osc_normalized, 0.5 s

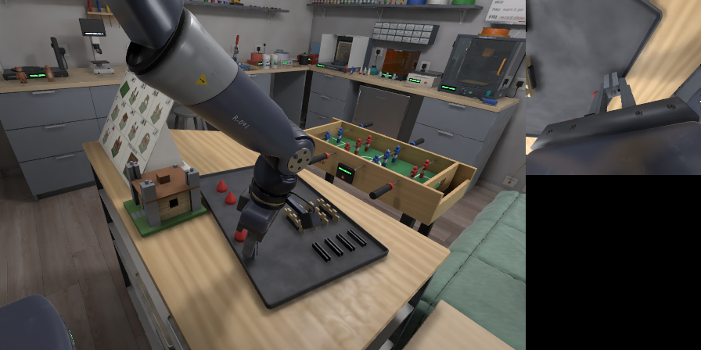R 485 41 45, -10 18 -98, -87 -49 0, 23. Base. Camera 238 -267 429, 56 66 -50, 78 -62 6

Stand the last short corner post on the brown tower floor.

[-0.023, 0.335, 0.544, 0.000, 0.001, -0.213, 0.74, 0.000, 0.000, 0.000]
